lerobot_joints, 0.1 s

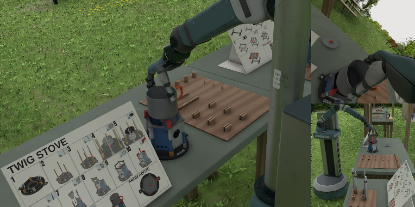R joints -92 43 77 21 -3, 28 704 202, 3 3 -100, -6 100 3, 92, tips 15 -12 123, 21 95 125, 5 95 125. Torso joints 655. Base. Camera -511 -168 737, 44 75 -49, 83 -55 -10
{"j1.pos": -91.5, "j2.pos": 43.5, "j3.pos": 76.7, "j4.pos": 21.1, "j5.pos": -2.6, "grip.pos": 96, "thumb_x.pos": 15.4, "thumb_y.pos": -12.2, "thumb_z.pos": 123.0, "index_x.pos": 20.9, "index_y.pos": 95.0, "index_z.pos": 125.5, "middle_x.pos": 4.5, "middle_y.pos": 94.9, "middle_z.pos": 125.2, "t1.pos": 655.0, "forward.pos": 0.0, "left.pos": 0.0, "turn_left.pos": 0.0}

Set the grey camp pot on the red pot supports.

{"j1.pos": -91.5, "j2.pos": 43.6, "j3.pos": 76.6, "j4.pos": 21.3, "j5.pos": -2.6, "grip.pos": 98, "thumb_x.pos": 15.4, "thumb_y.pos": -14.6, "thumb_z.pos": 121.9, "index_x.pos": 21.0, "index_y.pos": 97.2, "index_z.pos": 125.5, "middle_x.pos": 4.5, "middle_y.pos": 97.0, "middle_z.pos": 125.2, "t1.pos": 655.0, "forward.pos": 0.0, "left.pos": 0.0, "turn_left.pos": 0.0}
